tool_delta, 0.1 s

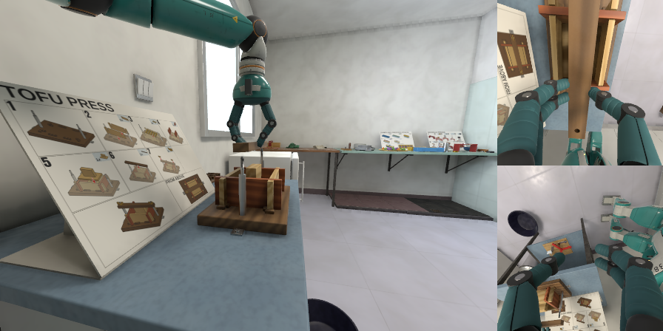R 304 12 94, -24 97 9, -46 -3 -89, 44, tips 0 -31 145, 12 30 146, -12 30 146. L 7 11 471, 0 100 1, 98 0 -22, 25, tips 0 20 144, 12 -22 147, -12 -22 146. Base. Head 27 9. Camera 190, 0 15 99, 100 0 0

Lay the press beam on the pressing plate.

R500500500500500500501t500500500i500499500m500500500 L500499506501501501485t500460475i500536482m500535482 B500500500
